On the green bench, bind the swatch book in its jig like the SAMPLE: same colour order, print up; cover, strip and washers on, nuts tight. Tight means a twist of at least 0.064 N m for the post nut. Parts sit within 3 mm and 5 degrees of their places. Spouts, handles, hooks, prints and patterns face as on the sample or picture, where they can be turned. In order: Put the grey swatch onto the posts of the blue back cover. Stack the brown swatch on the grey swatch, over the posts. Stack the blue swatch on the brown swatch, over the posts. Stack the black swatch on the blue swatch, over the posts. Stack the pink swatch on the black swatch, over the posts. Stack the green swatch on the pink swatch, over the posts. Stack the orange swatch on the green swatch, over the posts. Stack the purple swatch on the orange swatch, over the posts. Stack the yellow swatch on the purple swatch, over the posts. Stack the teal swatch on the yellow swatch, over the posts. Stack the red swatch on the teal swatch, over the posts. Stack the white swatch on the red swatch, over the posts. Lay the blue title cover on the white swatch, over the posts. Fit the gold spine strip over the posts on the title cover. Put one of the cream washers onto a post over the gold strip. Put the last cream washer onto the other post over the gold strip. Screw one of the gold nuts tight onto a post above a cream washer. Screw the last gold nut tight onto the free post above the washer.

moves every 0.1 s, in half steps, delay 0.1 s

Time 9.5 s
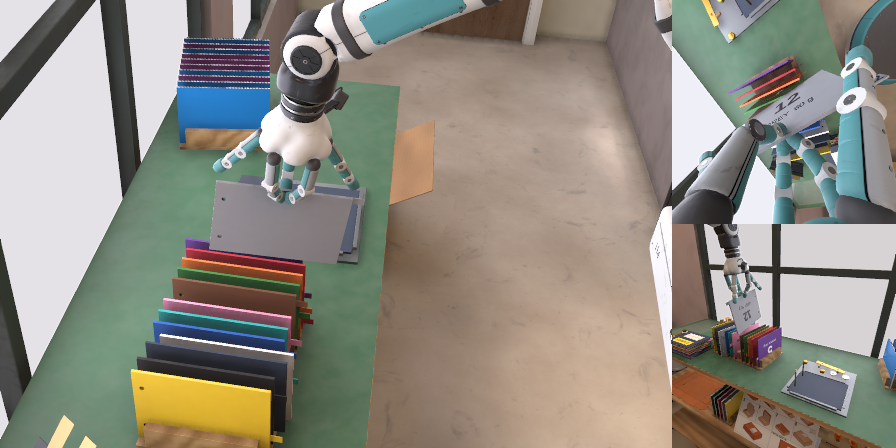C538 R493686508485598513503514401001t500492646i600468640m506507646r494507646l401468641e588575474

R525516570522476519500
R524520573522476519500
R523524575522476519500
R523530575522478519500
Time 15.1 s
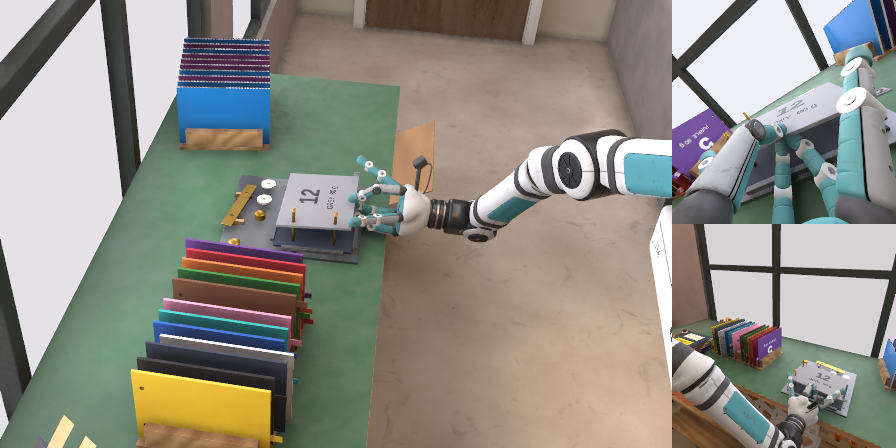C538 R524757598401495509495600505001t500492646i600468640m505507646r494506646l403468642e612684530

R503496497t500512493m494491494r508492494l498500499
R507496497t500501500m499500500r500499500l499500500
R514496496t500499500m500501500r500501500
R522496495r500501500
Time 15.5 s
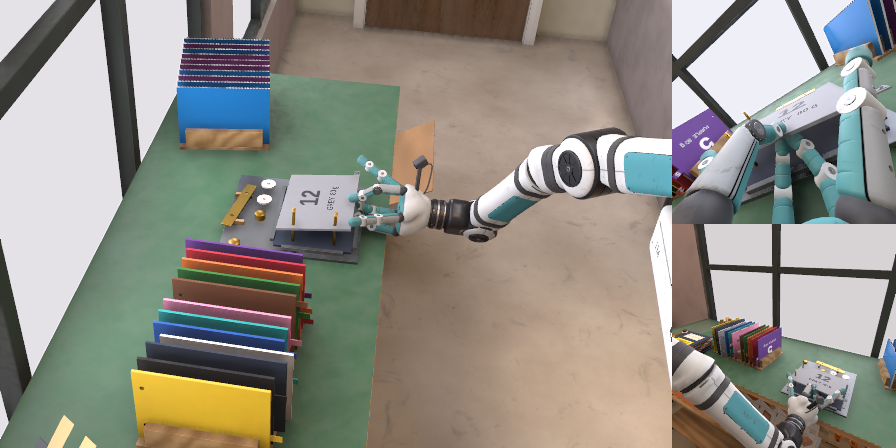C538 R524757598401495509495600505003t500490647i600468640m505508647r493507647l403468642e612683531

R532492488t500500499m500500499r500500499
R535488480499502498500t500499499i501500499m501500499r500500499
R518476472494504492500t500497500i505498496m502501499r499503499l494498496
R500470465488506488500l490497493
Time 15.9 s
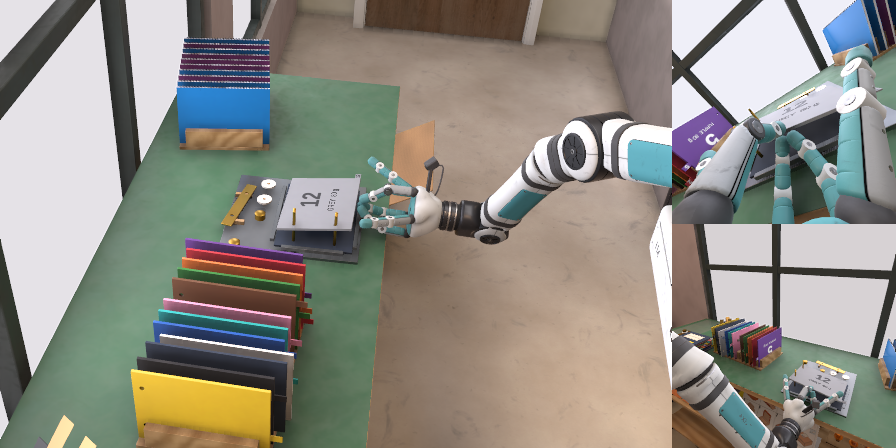C538 R530756596401495510496600505006t500490646i599468640m506510647r492508647l403468642e613676535

R490464463483508486500t500498500i511496491r500503500
R480460456476512480500l494498495
R469454450471516476500t500499500i507498494l496499496
R461452443468518473500
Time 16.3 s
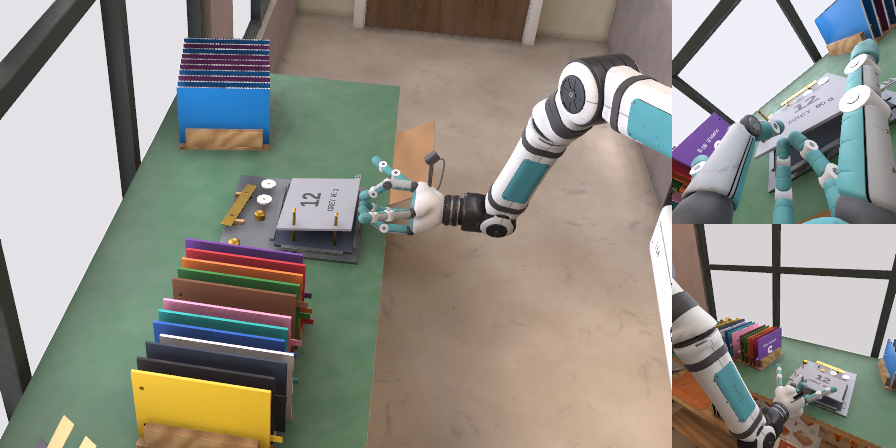C538 R528749589402508517507599492011t500487646i605466636m508511646r492511646l394466636e607652538

R455448435464520468500i504499497l496499496
R448446427460524465500l496498496
R439446418459528463500
R432446412459530463500i504499497
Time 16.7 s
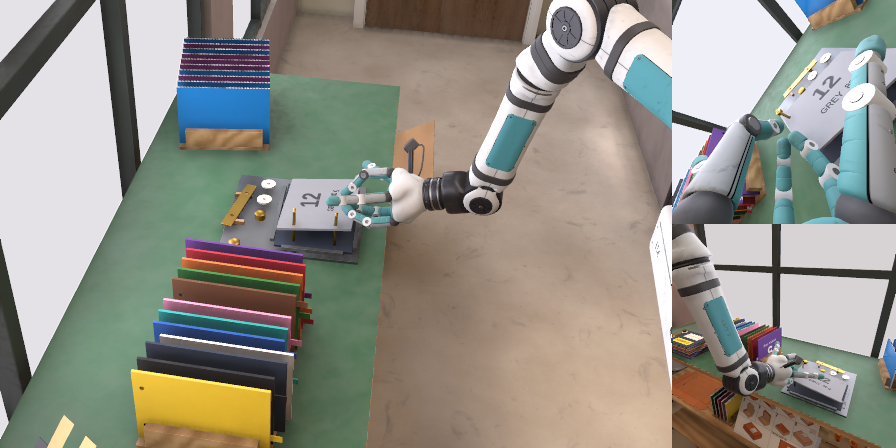C538 R518739576410536526525590463011t500486646i607465634m508511646r492511646l395466636e595621529

R430446408459532463500i504499496
R430450407460534465500i504499496l495499496
R431454404462536464500i503499497
R432458403465536465500l495499496
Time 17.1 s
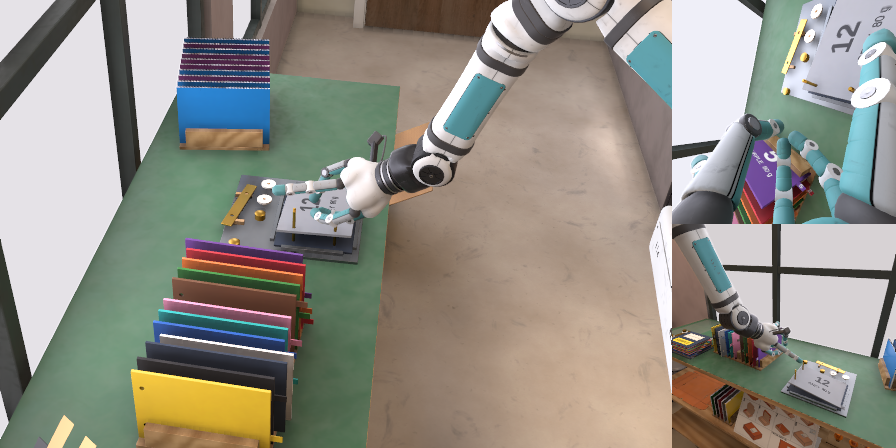C538 R503729556431566530533565432011t500486646i611464631m508511646r492511646l395465636e584598506

R433462399465538465500l496499497
R434470396465540465500l496499496
R436478393467540465500
R441490393467540465500l496499496
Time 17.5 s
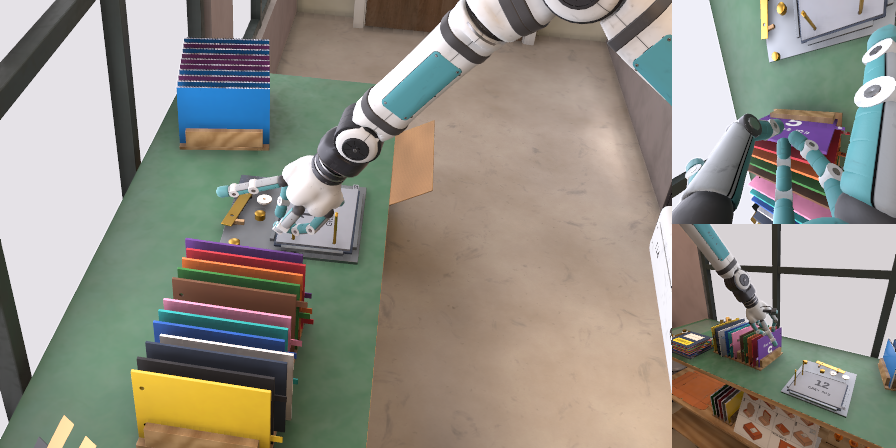C538 R489721534459588525522536410011t500486646i613464629m508511646r492511646l390465632e577592488

R446496404468540468500
R454504418470536472500l496498496
R467512436476530476500
R478518455480524480500
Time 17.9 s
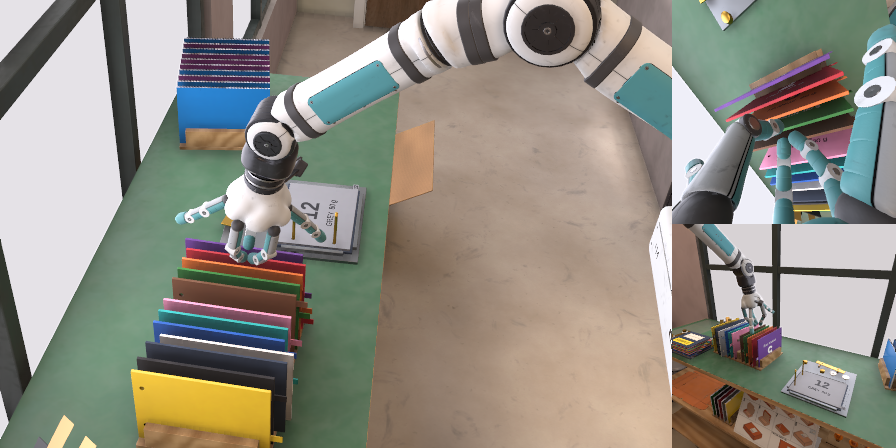C538 R477721512486598511499511401011t500486646i613464629m508511646r492511646l390464632e567603480

R489516474485518487500
R496510486491510491500
R500504496496504495500
R502502499
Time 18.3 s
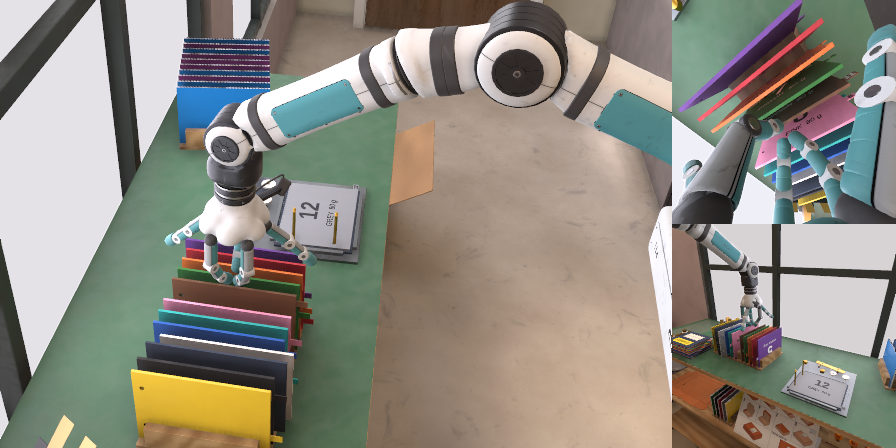C538 R473724505499600501486501401011t500486646i613464629m508511646r492511646l388463630e562614480

hold
hold
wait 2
R504498505
hold
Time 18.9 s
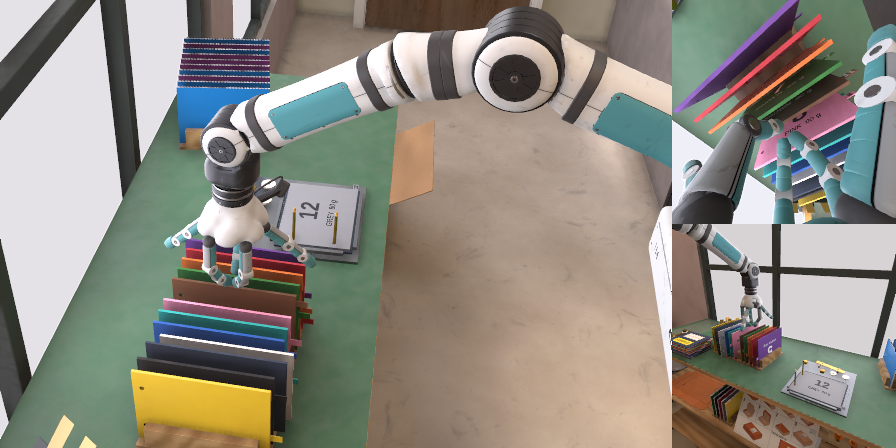C538 R473725505500600501486501401011t500486646i613464629m508511646r492511646l388463630e561615480

hold
hold
R500512500
R498526501497500499500
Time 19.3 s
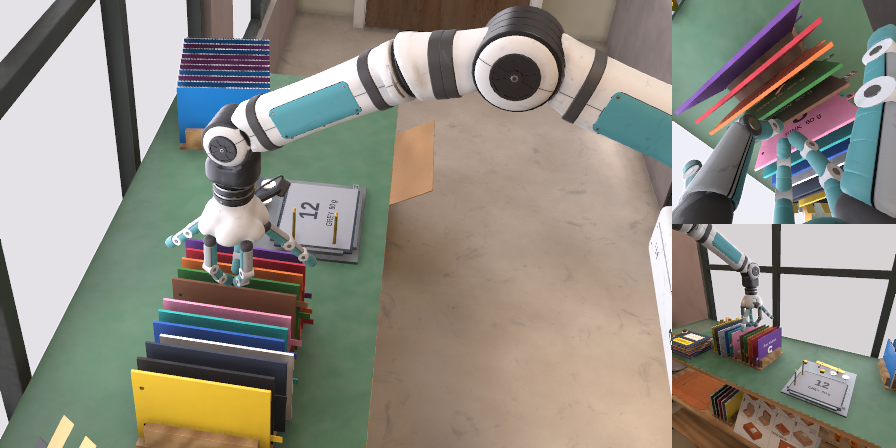C538 R473725505500600501486501401011t500486646i613464629m508511646r492511646l388463630e561615480

R498530501
R501524502
R503518501
R503512501
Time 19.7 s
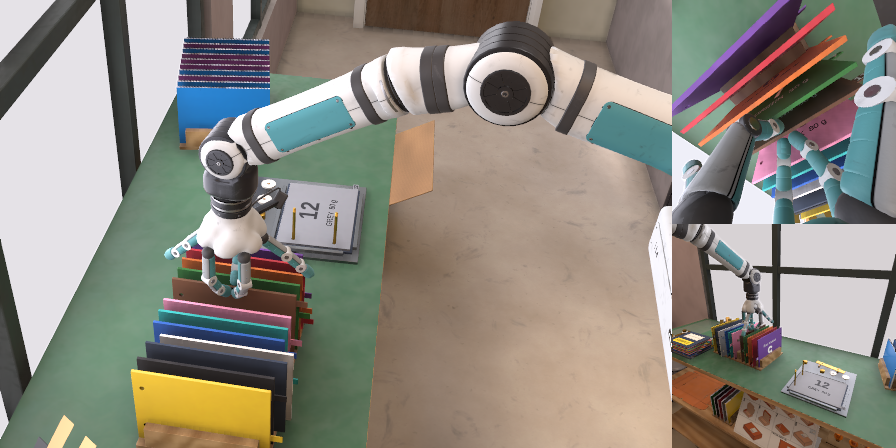C538 R473732505500600499486499401011t500486646i613464629m508511646r492511646l388463630e560621481

R503506501
hold
Rt500499501
hold
Rt500500501m499499500r501499500l499500499
Rt500504500m497496500r503497500
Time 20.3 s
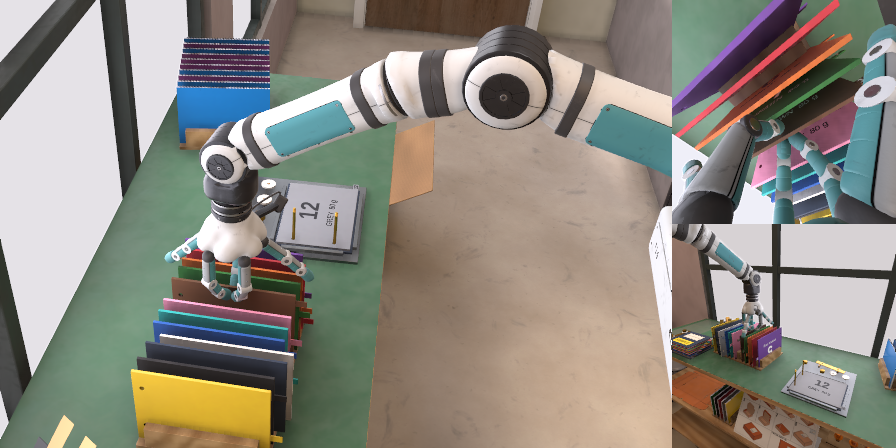C538 R473733505500600500486500401011t500487646i613464629m508511646r492511646l388463630e560622481

Rt500504500
Rt500505500m497496500r503496500
Rt500499500m497496500r503496500
Rt500504497m497496497r503497497
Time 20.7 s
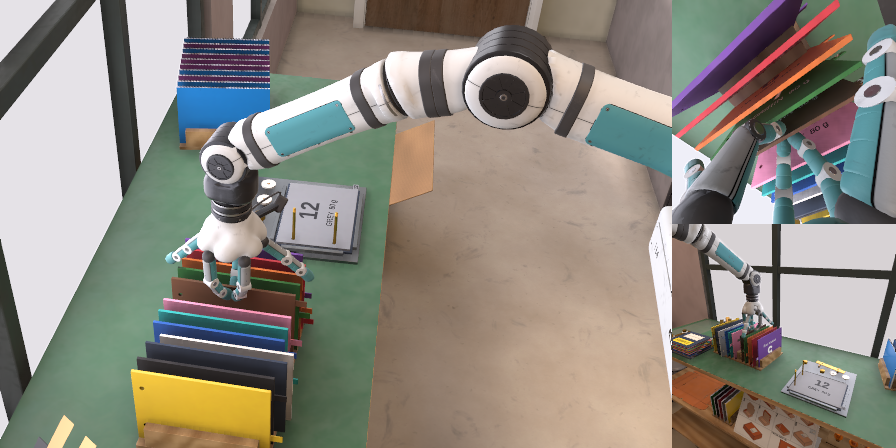C538 R473733505500600500486500401005t500490647i613464629m507509648r493509648l390464631e560622481

Rt500514491i496501504m492490491r508490492l501500500
Rt500522485i494502505m487484486r512485486l503501503
R503496501t500523484i494502505m486483485r513483485l505502505
R503486501i494502505l505502504
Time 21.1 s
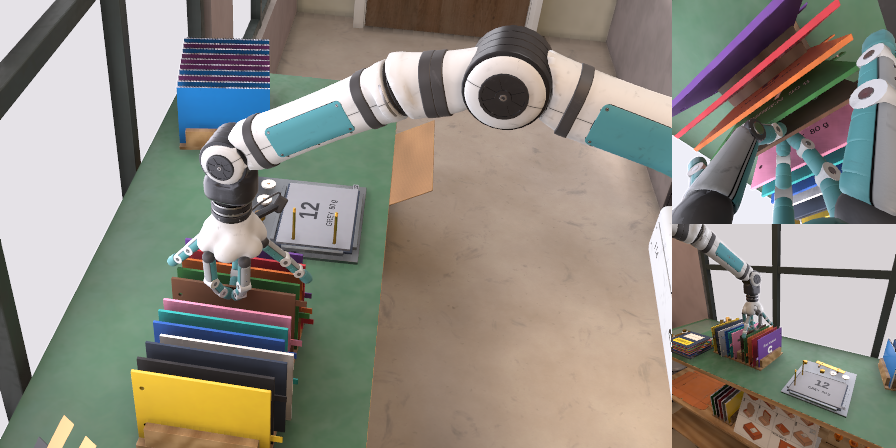C538 R473733505500600499486499401002t500492646i608465633m506507646r494507646l393465634e560622481

R503472501i494502505l505502504
R504452500i494502505l504501503
R506432499i494502504
R514414498i495502504
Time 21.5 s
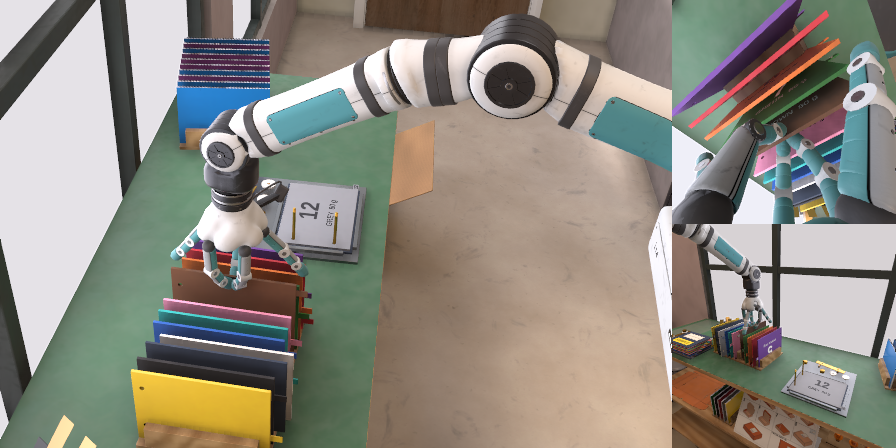C538 R473726505500600500486499401001t500492646i602467638m506507646r494507646l399467640e561618481

R525402497
R538396496i497501502r513484485
R550396495500500500500i501500499
R556402499503496503500
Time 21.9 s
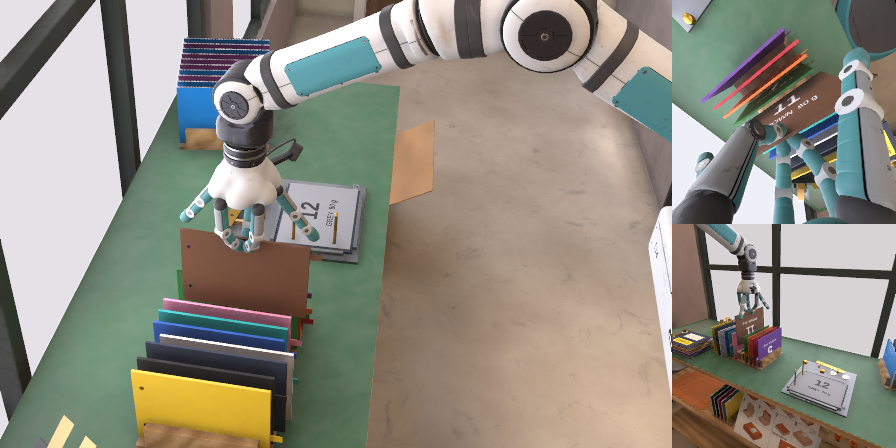C538 R479705504500600500486500401001t500492646i597469642m506507646r494507646l400467640e567602479

R557410505507492506500
R552430523513484509500
R543452542519478513500
R536476556523476516500
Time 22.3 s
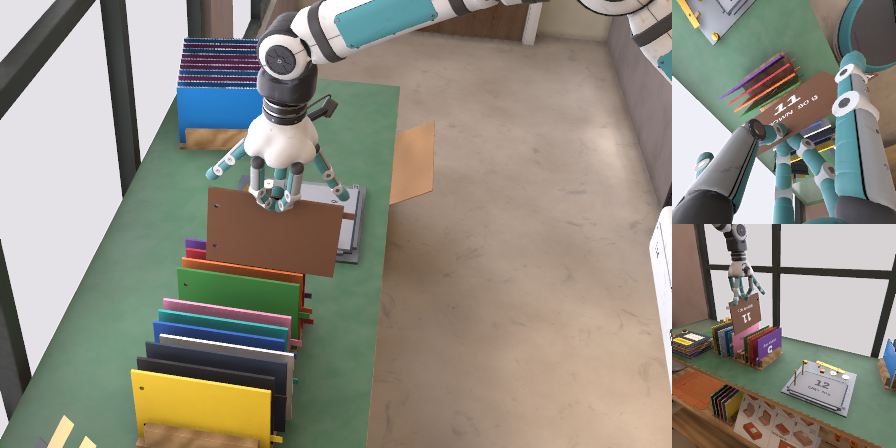C538 R490688507493599507494507400001t500492645i596469643m506507646r494507646l400467640e581583476

R530494563522474519500
R528510567522474519500
R525518570523476518500
R524524573524476520500
